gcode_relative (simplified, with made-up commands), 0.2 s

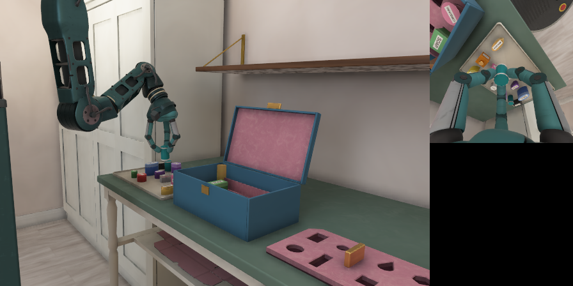R 370 49 150, 9 4 -100, -35 94 1, 23, tips 0 -20 152, 17 10 152, -17 10 152. Base. Camera -109 -907 349, 57 80 -17, 82 -58 2

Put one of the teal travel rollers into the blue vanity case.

G91 G1 X6.2 Y-47.5 Z11.3 A-0.5 B-0.4 C-6.4 S8.5
